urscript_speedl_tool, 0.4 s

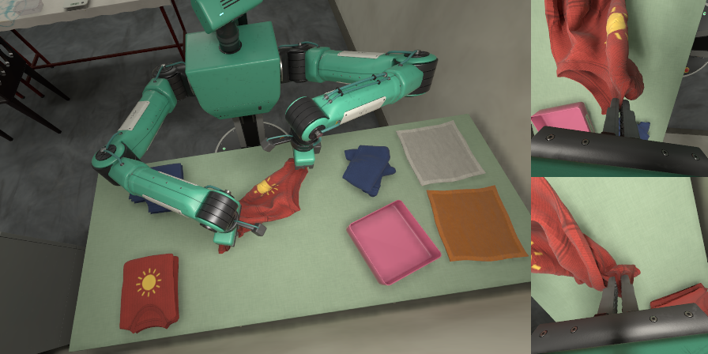R -136 699 140, 0 100 0, -14 0 -99, 7. L 61 628 320, 0 100 0, -5 0 100, 4. Base. Camera 947, -6 91 40, 100 6 0

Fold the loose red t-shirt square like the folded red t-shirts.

speedl(in_tool([-0.095, 0.048, -0.101, 0.00, 0.00, 0.39]), a=5) # right
rq_move(239) # right
speedl(in_tool([-0.038, -0.096, -0.060, 0.00, 0.00, -0.08]), a=5) # left
rq_move(255) # left
set_base([0.000, 0.000, 0.000])
